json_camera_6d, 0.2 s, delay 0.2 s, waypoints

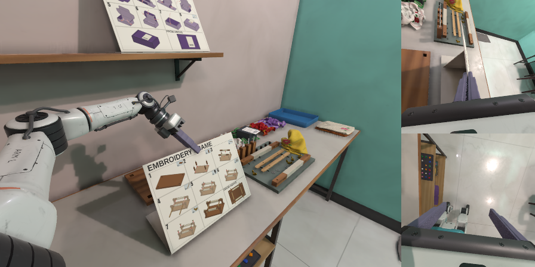R 356 167 104, 0 91 41, 66 31 -69, 128. L -17 62 715, 68 64 35, 57 -17 -81, 3. Base. Head 49 24. Camera 610, 0 -91 -41
{"right": {"position": [0.356, 0.167, 0.104], "rotation": [0.751, -0.269, 0.603, 0.660, 0.307, -0.685], "gripper": 0.128}, "left": {"position": [-0.017, 0.062, 0.715], "rotation": [0.457, -0.751, 0.476, 0.567, -0.165, -0.807], "gripper": 0.003}, "base": [0.000, 0.000, 0.000], "head": [0.849, 0.421]}

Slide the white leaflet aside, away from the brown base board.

{"right": {"position": [0.356, 0.167, 0.103], "rotation": [0.751, -0.270, 0.603, 0.661, 0.306, -0.685], "gripper": 0.128}, "left": {"position": [-0.080, 0.083, 0.664], "rotation": [0.456, -0.753, 0.475, 0.557, -0.175, -0.812], "gripper": 0.000}, "base": [0.000, 0.000, 0.000], "head": [0.849, 0.421]}
